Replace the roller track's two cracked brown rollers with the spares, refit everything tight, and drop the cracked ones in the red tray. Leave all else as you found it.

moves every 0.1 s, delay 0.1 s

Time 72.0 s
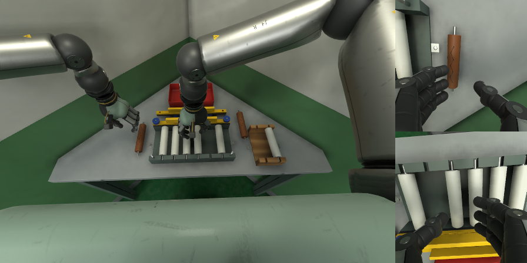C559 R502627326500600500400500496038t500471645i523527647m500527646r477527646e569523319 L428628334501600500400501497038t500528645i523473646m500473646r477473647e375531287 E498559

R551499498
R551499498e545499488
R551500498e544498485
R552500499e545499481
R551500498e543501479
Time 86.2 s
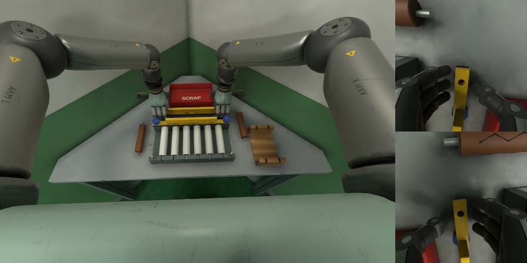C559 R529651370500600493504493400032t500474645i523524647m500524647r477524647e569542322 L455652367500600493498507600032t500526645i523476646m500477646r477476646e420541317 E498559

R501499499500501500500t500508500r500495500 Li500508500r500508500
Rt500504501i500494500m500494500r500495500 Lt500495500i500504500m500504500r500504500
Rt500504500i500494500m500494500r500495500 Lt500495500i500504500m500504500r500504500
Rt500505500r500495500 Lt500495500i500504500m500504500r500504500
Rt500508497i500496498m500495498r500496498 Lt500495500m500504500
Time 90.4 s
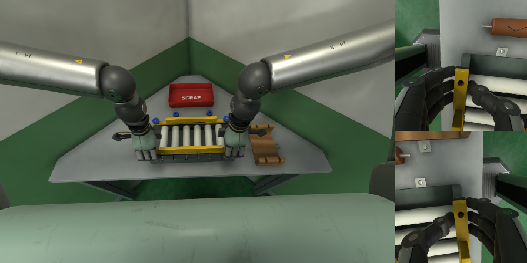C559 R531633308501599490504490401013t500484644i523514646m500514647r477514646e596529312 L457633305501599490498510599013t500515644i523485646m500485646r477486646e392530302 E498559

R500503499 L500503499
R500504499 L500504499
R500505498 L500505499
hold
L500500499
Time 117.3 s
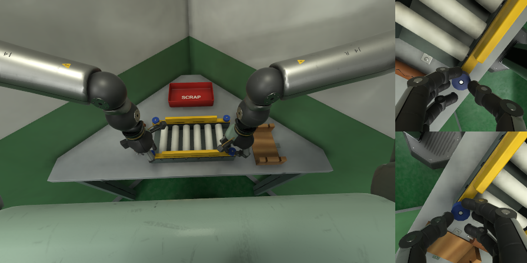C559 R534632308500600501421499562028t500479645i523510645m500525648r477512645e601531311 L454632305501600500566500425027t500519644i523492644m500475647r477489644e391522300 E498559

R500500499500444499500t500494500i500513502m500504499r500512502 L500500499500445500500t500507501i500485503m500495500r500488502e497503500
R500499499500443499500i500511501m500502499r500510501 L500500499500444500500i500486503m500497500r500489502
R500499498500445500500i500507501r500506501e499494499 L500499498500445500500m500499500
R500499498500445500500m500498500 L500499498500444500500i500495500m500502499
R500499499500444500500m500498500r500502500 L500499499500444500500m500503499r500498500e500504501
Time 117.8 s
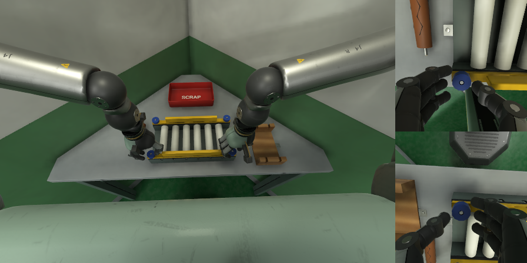C559 R534631308500600501407500464036t500474645i523524646m500527647r477524646e600529311 L454632305501600500598499519036t500526645i523477647m500472647r477476646e389524299 E498559

R501500499500444499500r500501500 L500500499500444500500t500501500m500503500
R501500500501444499500 L501500499500444500500e499502501
R500500499500444500500 L501499499499444500500
R500499499500444500500e498494499 L500499499499444500500
R500499499500443500500 L500499499500443500500
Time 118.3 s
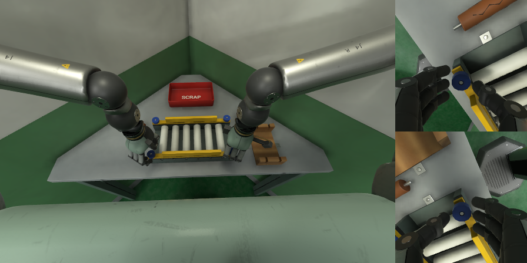C559 R534632308500600500485500401034t500474645i523524646m500526647r477525646e599527310 L454632305501600500533500594034t500526645i523475646m500475647r477475646e389526300 E498559

R500499499501444499500 L500499499500444500500e499503500
R500499499501444499500 L500499499500444500500
R500499499500444500500e498495499 L500500499500444500500
R500500498500445500500 L500500499500445500500
R500500499500444500500 L500499499500444500500e498501500
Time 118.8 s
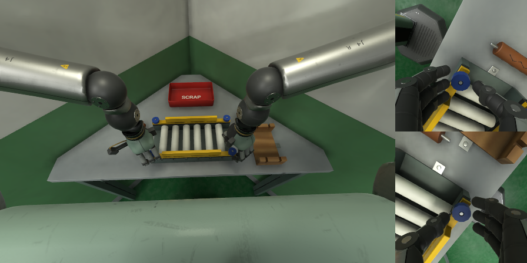C559 R535632308500600501578500437034t500474645i523525646m500526647r477525646e598524310 L454632305501600500435500576034t500527645i523475646m500475647r477475646e388528299 E498559

R500499499500444499500 L500499499500444500500
R500499499500444499500 L501499499500444500500
R500499499500444500500e498495500 L501500499499444499500e499504499
R500499499500444500500 L500500499499444499500
R500499498500445500500 L500499499500445500500
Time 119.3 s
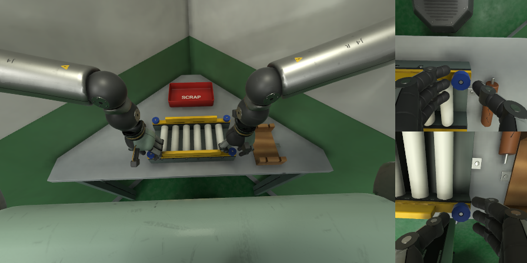C559 R534632308500600501597500525034t500474645i523525646m500526647r477525646e597523310 L454632305501600500400501493034t500527645i523475646m500475647r477475646e387530299 E498559

R500500499500443500500e498496499 L500499498500444500500e500503501
R501500499501443500500 L500499499500443500500
R500499499501445500500 L500499499500444500500
R500500499500449499500e497496500 L500500499500448500500e498503501
R500504499500467499500 L501504499500467500500
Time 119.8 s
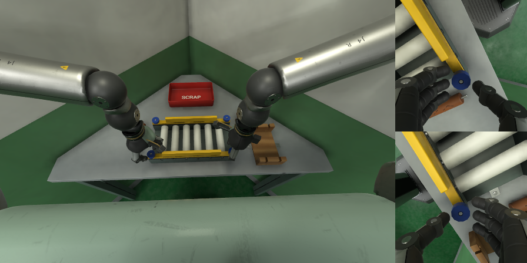C559 R534632308500600501519499598034t500474645i523525646m500526647r477525646e596520310 L454632305501600500464501407034t500527645i523475646m500475647r477475646e387532299 E498559

R500508499500487500500 L501508499500488500500
L500506499
R501502499
hold
hold
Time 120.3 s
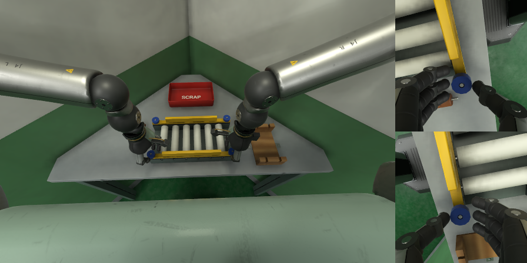C559 R535634308500600501508499600034t500473645i523525646m500526647r477525646e595521311 L454634305501600500474501403034t500527645i523475646m500475647r477475646e387533300 E498559

R500500499t500502500i500499500m500498500r500499500 L500501499t500498500i500501501m500502500r500501501
R500502499t500505500i500495500m500495500r500495500 L500502499t500495500i500504501m500505500r500504501
Rm500495500 Lt500495500m500505500r500505500
Rt500505500i500495500m500495500r500495500 L500500498t500495500i500506500m500505500r500506500
R500499498t500499500i500495500m500500499r500495500 Lt500500499i500506500m500500499r500506500
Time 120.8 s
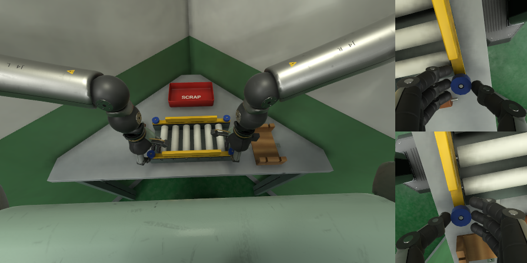C559 R535635308500600501508499600029t500476645i523520646m500522647r477520646e595522311 L454635305501600500474501404029t500524645i523479647m500477647r477479647e387534300 E498559

R500500498500504500500t500506498i500498499m500496499r500498499 L500500498500504500500t500488496i500506498m500508498r500506498
R499500498500523500500t500518493i500493498m500489497r500493498 L500500498500523500500t500476490i500511496m500515495r500511496
R499499498500544500500t500529486i500487495m500482494r500487495e500503501 L499499498500543500500t500468484i500515494m500521493r500514494e499497500
R499499499500555501500t500531484i500486495m500479493r500486495 L499499499500554500500t500471485i500512495m500522492
R499499500500556501500i500489496m500476492r500489496 L500499501501556500500t500472485i500509496m500528490r500508496e501495500
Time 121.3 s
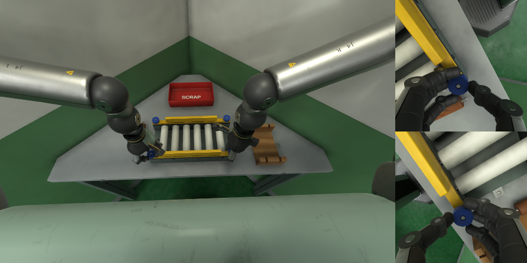C559 R534635308500600501558499582025t500482643i523508643m500525647r477508643e596523312 L454635305501600500428501430025t500517643i523492643m500474647r477494642e387533300 E498559

R500499502500556500500t500528486m500473491 L501499501501557500500t500475487i500506498r500503499
R501499502500556500500t500526487i500498500m500471490e501502500 L502498501500556500500t500477489i500502500
R502498502500555501500t500525488i500501501r500500501 L502498501500555501500t500478490i500498502r500499502e504495502
R502498502500556501500t500522490m500473491r500502501 L503498500500556501500t500480491i500496502m500528491r500498502
R503499501500556501500t500520491i500502501m500478494r500503502 L503499500500556501500t500482492m500522494r500497501
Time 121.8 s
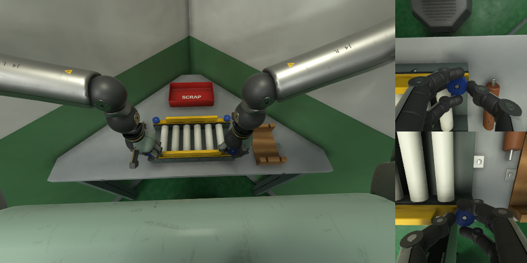C559 R534635308501600500600499491025t500483644i523503642m500526647r477503642e596526312 L454636306501600501404501528025t500516644i523495643m500474647r477496642e388531300 E498559

R503499501501556501500t500517493i500503502m500480495r500504502 L503499499500556501500t500484493i500496502m500520495r500497501e505495503
R503499500501556500500t500515493i500504501m500481495 L503499499501556500500t500487494i500495501m500519495r500496501
R503499500500556501500t500514495i500504501m500482495r500503501e505504498 L503499498501556500500t500488495i500495501m500523493
R503499499500556501500t500511496m500483496r500503501 L502499498501556501500t500489495r500497501e506494503
R503499499500557501500m500479494r500503501 L502499497501557501500t500488495i500499501
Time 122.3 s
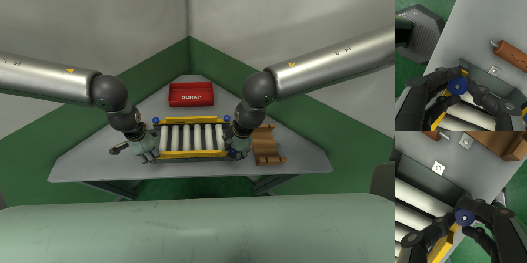C559 R534635309500600501543500410026t500482644i523507643m500526648r477508643e598528311 L454635306502600501475500597025t500517644i523490644m500474647r477492643e389529300 E498559

R503499498500557500500t500511496 L502499498500557501500t500485494i500502499r500501500
R502499498500555500500t500511496m500481495 L501499498500555501500t500483493i500504499e504495502
R502499498501556500500t500511496i500502501r500501500 L501499498501556500500t500482492m500522493r500502499
R502499498501556501500m500482495r500501500e504503498 L500498497501556500500
R501499498500556501500t500510496i500503501m500483495 L500499497501556500500t500482493r500501500
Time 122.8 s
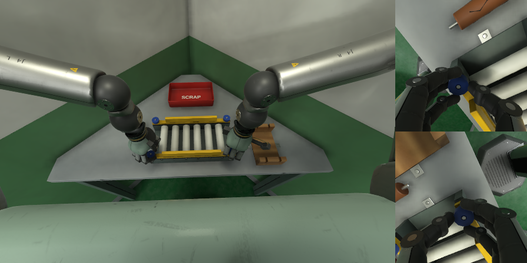C559 R535635309500600501443501418026t500482645i523509643m500525648r477510644e600531311 L455635306501600500571499570025t500518644i523492643m500475647r477493643e390527301 E498559

R501499498500556500500r500501500 L500499497501556500500e504494501
R500499498500556500500 L499499498501556500500t500483494r500499501
R500499498500556500500t500512495i500499500m500481494r500499500 L499499498501556500500t500484494i500499500
R500499498500556501500t500513495e501503500 L499499498501557500500t500485494m500520494e502495499
R499499498500555500500t500514495i500498500m500480494r500498500 L498499498501555500500t500487495m500516496r500498501
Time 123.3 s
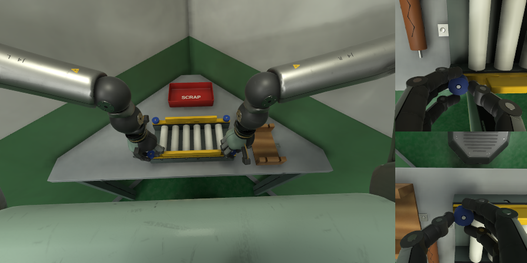C559 R535635308500600501400500498026t500481645i523510644m500525648r477510644e601534311 L455636305501600500599499484025t500518645i523492643m500475647r477493643e391525301 E498559

R499499498500556500500t500513495 L498499498501555500500t500488496i500499501e498503499
R498499499500557500500m500481494 L498499499500557500500t500489496i500499501m500519495r500498501e495508499
R498499499500555501500t500512496i500500501m500484496r500501500 L498499499500556500500m500519494r500498500
R498499499500552501500t500511496i500501500m500485496 L498499499501552500500t500490496i500499500m500516495r500498500
R499499500500533500500t500510496e498500501 L499499499501532500500t500491497i500498501m500514496
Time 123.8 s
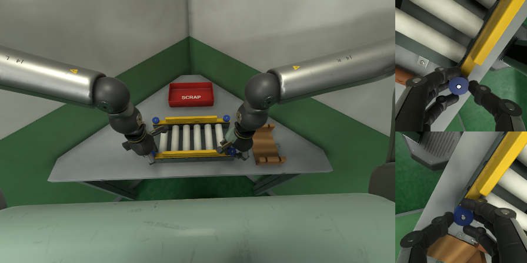C559 R535635308500600500455500589026t500481645i523509645m500524648r477509644e602536311 L454636305501600500527500404026t500519645i523491644m500476648r477490644e391526301 E498559

Rt500509497i500502500m500486496r500502501 L500499500500512500500t500492497m500516495r500498501
R500499500501502500500m500484496 Lt500494498i500497501m500515496r500497501
R500499500t500510496m500484495 L500499499t500496499i500496501m500512497r500496502
Rt500511496i500500501r500499500 Lr500497501
R500498500t500508497i500499500m500488497r500499500 L500498499t500496499i500499500m500509497r500499500
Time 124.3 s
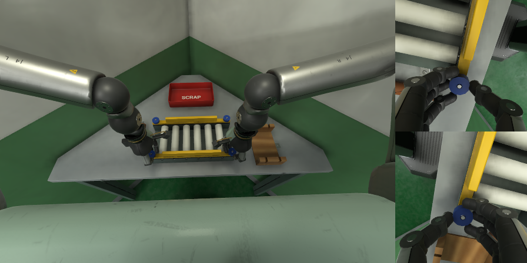C559 R535635308500600501465499594026t500480645i523511645m500524648r477511645e601536311 L454636305501600500517500401027t500520645i523487646m500476648r477486646e390526301 E498559

R499494501t500503499i500499500m500496499r500500499 L500494500t500498499i500501499m500503499r500501499
R499490502500496500500t500499500i500500499m500501500r500501500 L500491501500496500500t500500499i500502500m500499500
R499490502500477500500i500501500r500502500 L500491501500477500500i500501500
R500494500500456499500i500502500m500502500 L500494500500456500500t500500499i500499500m500498500r500499500
R500498499500446499500t500498500i500507501m500503500r500506501e498495500 L500498499500446500500t500501500i500498500r500498500e500501500
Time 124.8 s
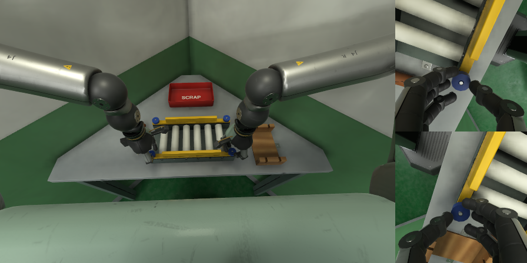C559 R534632309500600501444499583028t500479645i523511644m500524648r477511645e601534311 L454633305501600500539500408028t500521645i523488645m500476648r477487645e390525300 E498559

R500499499500444500500t500495499i500511501m500505499r500511501 L500500499500444500500t500505500i500491501m500496499r500492501
R500499499500444500500i500511501r500512501 L500499499500444500500t500506500i500489501r500490501
R500499498500445499500i500508501m500501499r500509501e498495500 L500499499499445500500t500505500m500498499r500491501e499504501
R500500499500445499500t500498500i500505501m500499500 L500499499499445500500m500501500
R500500499500445500500m500497500 L500500499500445500500t500501500i500497500m500502500
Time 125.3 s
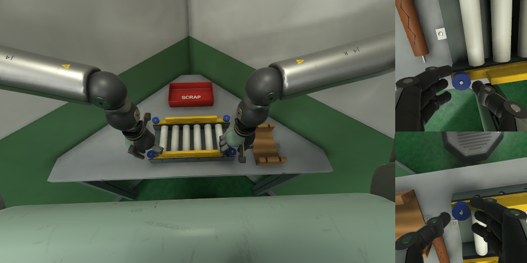C559 R534632308501600501401501484036t500474645i523523646m500528647r477524646e600531311 L454632305501600500600499498037t500527645i523477646m500472647r477477646e389526300 E498559

R500499499500444500500e499495499 L500500499500444500500m500503500e499503500
R500499499501444500500 L500499499500444500500m500502500
R500499499501444500500 L500499499500444500500
R500499498500444499500e498496500 L500499498500444500500e500503502
R500499499500445499500 L501499499500445500500
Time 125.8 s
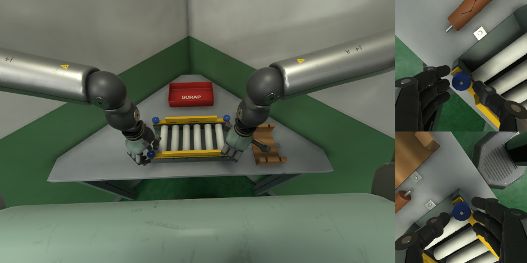C559 R534632308500600501465501406034t500474645i523524646m500525647r477525646e600529311 L454632305501600500551499586034t500527645i523475646m500475647r477476646e388528300 E498559

R500500499500445499500e498495501 L501500499500445500500
R501500499500445500500 L500500499499444500500
R500499499501445500500 L500499499500445500500e498502500
R500499499501444500500 L500499499500444500500
R500499499500444499500e497495501 L500499499500445500500
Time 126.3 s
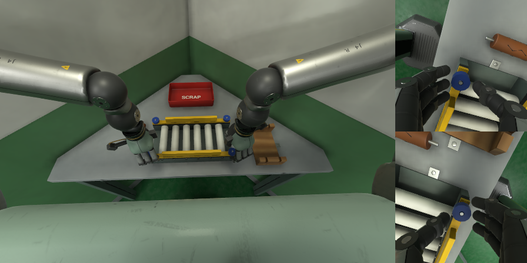C559 R534632308500600501563501422034t500474645i523524646m500525647r477525646e599527311 L454632305501600500452500588034t500527645i523475646m500475647r477476646e387530300 E498559

R501500499500444499500 L500499499500444499500
R500500499500445500500e498495499 L500500499500445499500e499502500
R500499499500444500500 L500500499499444500500
R500499499500445500500 L500499499499445500500
R500500499500444500500e497497500 L500499499500444500500
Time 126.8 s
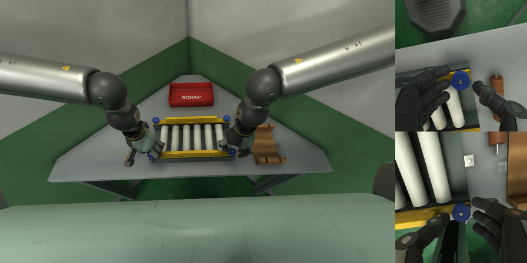C559 R535632308500600501600500506034t500474645i523524646m500525647r477525646e598525310 L454633305501600500401501513034t500527645i523475646m500475647r477476646e387531300 E498559

R500499499501445500500 L500499499500445500500
R500499499501444500500 L501499499500444500500e501501501
R501499498500444499500 L500500499500444500500
R501499499500445499500e496494500 L501499499500445500500
R500500499500449500500 L500500499499448500500
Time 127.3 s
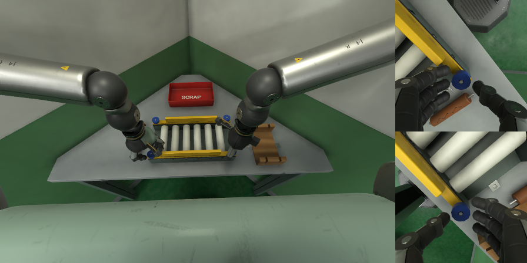C559 R535632308501600501536499593034t500474645i523524646m500525647r477525646e597522310 L454632305501600500448501415034t500527645i523475646m500475647r477476646e386533300 E498559

R500504499500468500500 L500504499500468500500
R500508499 L500508499500488500500
R500506499500498500500 L501506499
hold
hold
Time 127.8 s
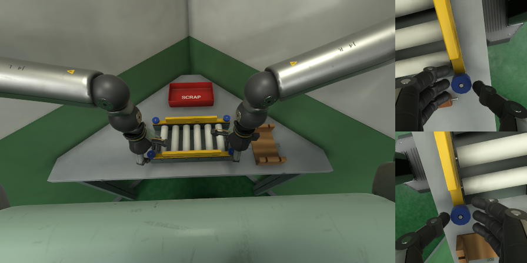C559 R534634308500600501508499600034t500474645i523524646m500525647r477525646e596523311 L454635305501600500474500403034t500527645i523475646m500475647r477476646e387536300 E498559

L500499498
Rt500501500i500499500m500498500r500499500 Lt500498500i500501500m500502500r500501500
R500501499t500505500i500496500m500495500r500496500 L500501499t500495500i500504500m500505500r500504500
R500502499 L500502500m500505500
R500502499t500505500i500496500m500495500r500496500 L500501499t500495500i500504500m500505500r500504500
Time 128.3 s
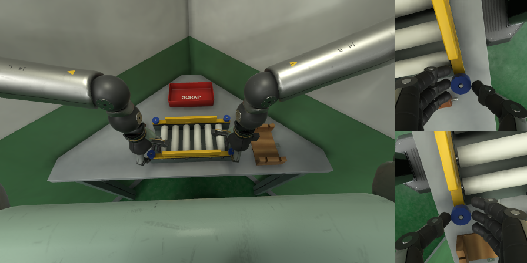C559 R534635308500600500508500600028t500477645i523522646m500522647r477522646e596524311 L454635305501600500474500403028t500524645i523478646m500478647r477479646e387536300 E498559

Rt500499500i500496500m500499500r500496500 L500500498t500500499i500504501m500500499r500504501
R500500498t500499500i500496500r500496500 L500500498t500501500i500504501r500504501
R500500498500504500500t500501500i500499501r500499501 L500500498500503500500t500501500i500504500m500500499e500498500
R500500498500523500500t500513496i500496499m500492498r500496499 L499500498501523500500t500487496i500505498m500508498r500504498e499496499
R499499498500544500500t500525490i500490496m500486496r500490496e500502501 L499499498501544500500t500476490i500510495m500514496r500509495
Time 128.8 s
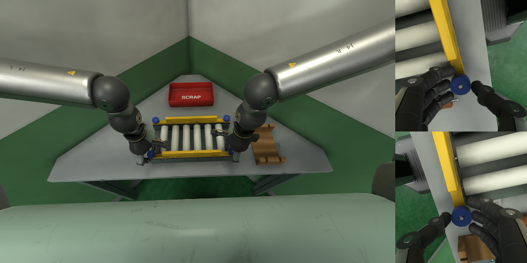C559 R534635308500600500523500597027t500478645i523518647m500522647r477518647e596524311 L454635305501600501460501408028t500523645i523483646m500477646r477483647e386535300 E498559

R499499498500553500500t500532483i500485493m500480493r500485493 L500499498500553500500t500479491i500508496r500508496
R499499500501556500500t500529485i500488495m500479492r500488495 L500499499500556500500t500485495i500503499m500514497r500504499
R500499502501556501500i500492497m500475491r500492497e502504500 L501499500500556500500t500484494i500502500m500518495r500502500e501496500
R501498502500557501500t500524488i500497500r500497500 L501499500500557500500t500482492i500503499m500521493r500502499
R502498502500557501500t500521490i500500501r500500501 L502499500500557501500t500479490i500505498m500523492r500504498
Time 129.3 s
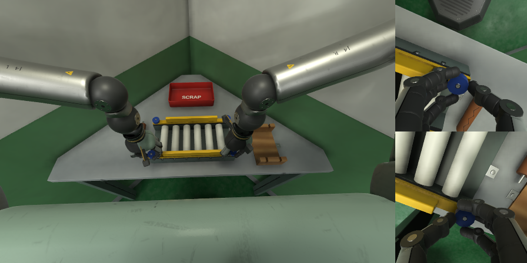C559 R534635308500600501595499532023t500484643i523503641m500525647r477503640e597526312 L454636305502600501401502486025t500518644i523490644m500475647r477491643e386534299 E498559

R502498502500557501500t500519491i500502502m500477493r500503502 L502499499500557501500t500477488i500506498m500525492r500505498e505495503
R503498501500555501500t500517493i500504502m500480495r500504502 L502499499500555501500t500474486m500526491r500505498
R503498501500556501500t500515494i500504502m500482495r500504502e504503498 L502498499501556500500t500475487r500503499
R503498500500556500500t500513494i500504501m500481494r500504501 L502498498501556500500m500527491r500503500
R502498500500556500500t500512495i500503501m500482495r500503501 L501499498501556501500t500476488r500501500e504495502
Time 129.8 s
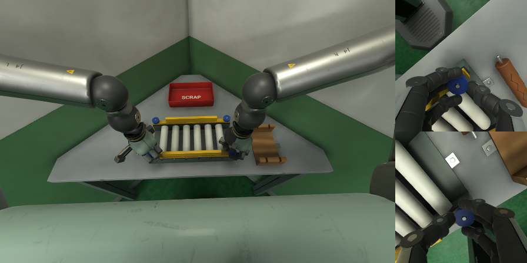C559 R534635309501600501575500433024t500483644i523507643m500525647r477507643e598529312 L454636306502600501439501579025t500517643i523493643m500475647r477496641e387533299 E498559

R503499499500556501500t500511496i500503501r500503501 L501498497500555501500t500477489i500502499
R503499499501557501500e506504498 L501498497501556501500t500478490i500501500m500526492r500499501
R502498499500556500500 L501499497501557501500t500480491r500498501
R502498499500556500500 L500499497501557501500i500500501m500525492r500497501e505494503
R501499498500556501500 L499499497501556501500t500481492m500522493
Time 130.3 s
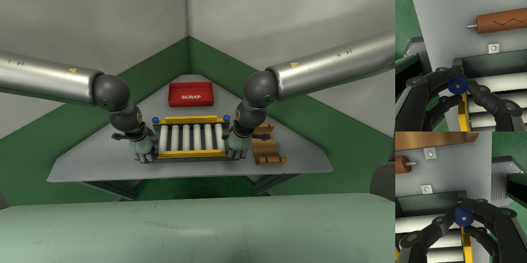C559 R535635309500600500491500400025t500482645i523509644m500524648r477510644e599531311 L455635306501600500527500596025t500518644i523492643m500475647r477496642e388531300 E498559

R501499498501557501500 L499499497501556501500t500482493i500499500m500520495r500498501
R501499498500557500500t500511495i500501500m500484495e501503500 L498499498501556500500t500483493m500519495r500498501e501495499
R498499500500553500500 L499499498500553500500t500485494i500502499m500522493r500498501
R499499500500534500500t500511496i500499500m500481494r500496499 L499499497500535500500t500487495i500500499
Rt500512496i500498500m500480494r500498500 Lt500488495i500499500m500519494r500497501
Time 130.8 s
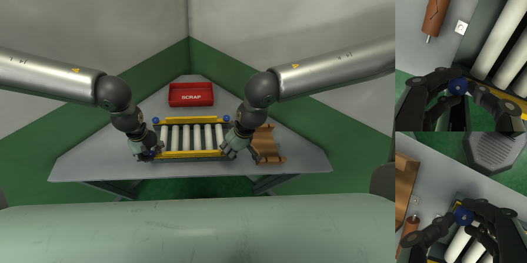C559 R535635309501600500412501453025t500483644i523510644m500525648r477511644e601533311 L455636306501600500595499531024t500517644i523492643m500475647r477494643e390528301 E498559

Rt500514495m500479494r500498500 Lt500489496m500517495
R499499499500501500500m500480494 Li500498501m500519494r500496501
R499499499500505500500t500516494i500498499m500478493r500498499 L499499498500505500500t500486494i500501500m500521493r500499500
R500499498500524500500t500523489i500494497m500474490r500495497 L499499497500524500500t500476488i500506498m500526490r500504498
R501499498501545500500m500473490e501502500 L499499497501544500500t500473485i500508496m500528489r500506497e503496500
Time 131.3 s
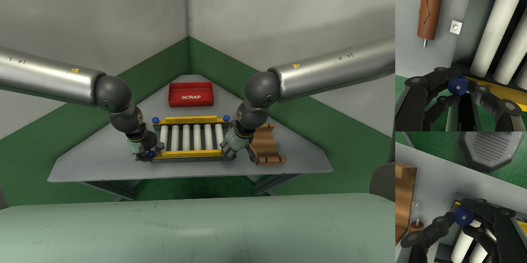C559 R535635309500600500405500469024t500483644i523507644m500525648r477507643e601534311 L455636305501600500599499513025t500517644i523492643m500475647r477494642e390528301 E498559

R500499497500555500500t500524488m500472490r500496498 L499499497501554500500t500472485i500508497m500530489r500507498
R499499497500556500500i500498500 L498499497501556500500m500531488r500504499
R498499497500556501500t500523489i500501501m500470489r500499500e500503500 L497499496500557500500r500501500e502495499
R497499498500556501500 L496499498501557500500t500474487m500534487r500498502
R497499499500556500500t500520491i500499499m500471490r500500501e494492502 L496500499501556500500t500478489i500499500m500531488r500500501
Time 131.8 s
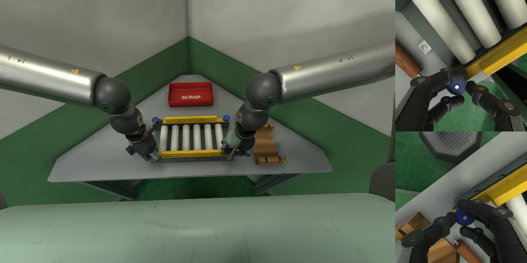C559 R535635308500600500423500564024t500485644i523503642m500527648r477503641e602536311 L455636304501600500563500422024t500515643i523500640m500474648r477499641e391525302 E498559

R497499500500553500500t500519492m500475492e492489502 L496500500500552500500t500480491i500498502m500527491r500500501
R497499501500535500500t500518492i500502501m500471490r500501501 L497500501500534500500i500497502m500527491
R497499501500514500500t500517492i500507504m500470489 L496500501500514500500t500481492m500532489r500494503
Rt500515494i500508504m500472490r500502501 Lt500483493i500498501m500531489r500491504
Rt500514495m500475492r500502501 Lt500485494i500497501m500527491
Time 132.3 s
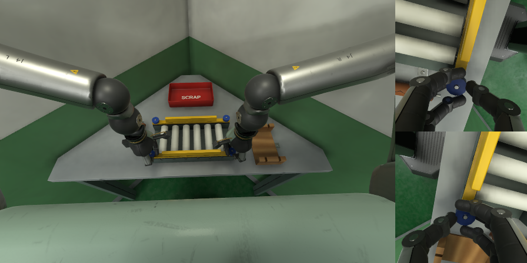C559 R535636307500600500464500593024t500485644i523504643m500526648r477504643e600534312 L455636304501600500518500402024t500516644i523497642m500474648r477501640e391525301 E498559

Rt500510496i500502501m500481495 Lt500489496i500498501m500518495r500494503
R499494501t500504499i500498499m500494499r500499500 L499495501t500496499i500501500m500506499r500499501
R499489501t500501499i500497498m500501500 L498489501t500500499m500499500r500502499
R498482502t500501499r500500499 L498483502t500500499i500501499
R498478502t500500499i500500499m500502500 L499479503i500499500m500498500r500501499
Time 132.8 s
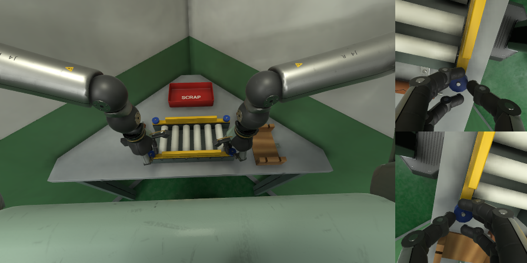C559 R535631308500600500465500594024t500484644i523504642m500526648r477505643e601531310 L454632305501600500517500402025t500516644i523497642m500474648r477500641e390522299 E498559

R499481500t500495500i500509502m500503499r500510501 L500481501t500504500i500491502m500497499r500491502
R500486499t500491501i500516504m500504499r500516504 L500485499t500508501i500484504m500496499r500481505
R501492500t500491501i500517504m500504499r500517504 L500492499t500509501i500482504m500496499r500479505
Ri500513503m500502499 Li500486502m500498499r500484503
Rt500496500m500499499r500507501 Li500492501m500501499r500490501
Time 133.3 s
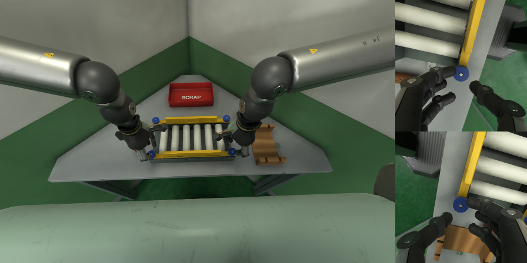C559 R535625308500600500465500594037t500476645i523521646m500530647r477521646e602527309 L454626305501600500518500402037t500524645i523479646m500469647r477480646e389518297 E498559

R500500499m500498499 Lr500495501
Ri500502500m500497500 Li500498500m500503500
Rt500499500m500497500 Lt500501500m500503500
R502499503501496500500t500496500i500504500m500501500r500504500 L497499502500495500500t500504500i500496500m500499500r500496500
R506499511501490500500m500501500 L492499509500485500500m500499500
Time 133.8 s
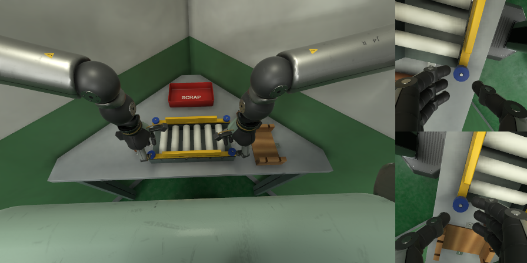C559 R535625309500600501462499593036t500473645i523525646m500527647r477525647e602527309 L454626306501600500521500402037t500527645i523475646m500472647r477475647e388519296 E498559

R511499522500482500500 L486500518500473500500m500499500e491502493
R515500532500473499500e510498492 L480500526500462500500m500501500e489503491
R518500539500468499500e510497493 L476499531500455500500
R519499541500466500500e507498494 L474499532500453500500
R519498541500465500500 L474499532500453501500
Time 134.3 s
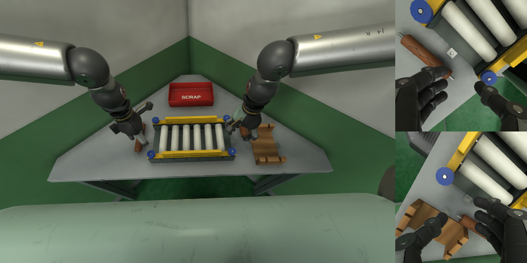C559 R543625326500600500423500564040t500470645i523528647m500528647r477528647e608526305 L443625320502600500579499438040t500530645i523472646m500472647r477472646e382521291 E498559

R520498542501464500500 L475499532500452501500
R520499541501465499500 L479503528500458500500
R520500539501466499500e493496504 L483511520500469500500
R517504534500470499500 L489516513501480500500
R511512523500479500500 L496516505501492500500
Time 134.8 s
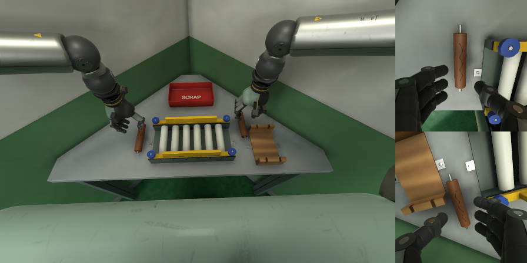C559 R554626348500600500400500508040t500470645i523528647m500528647r477528647e607525305 L432630334501600500600499501040t500530645i523472646m500472647r477472646e379526291 E498559

R507517512501487500500 L499512500
R503515504501495500500 L501504498
R501510499
R500504498 L501499498
hold
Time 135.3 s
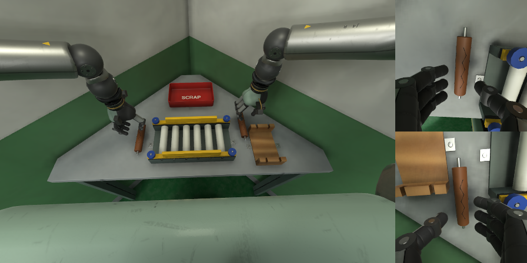C559 R555633352500600500400500496040t500470645i523528647m500528647r477528647e605529307 L432633334501600501600499503040t500530645i523472646m500472647r477472646e379528292 E498559

hold
R500509499 L501509500
R499519498 L501519500
R499525498 L501525500
R500526499 L501526499
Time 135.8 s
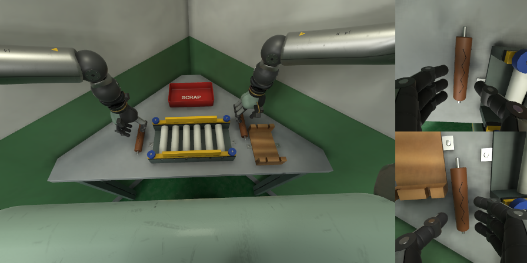C559 R555640352501600500400501496040t500470645i523528647m500528647r477528647e604533309 L433640334501600500600499503040t500530645i523472646m500472647r477472646e380532294 E498559

R500525498e494512506 L500524499e502520506
R500522498 L500521499e502520505
R500517499 L500517498
R500512499 L500512499
R500506499 L500506499
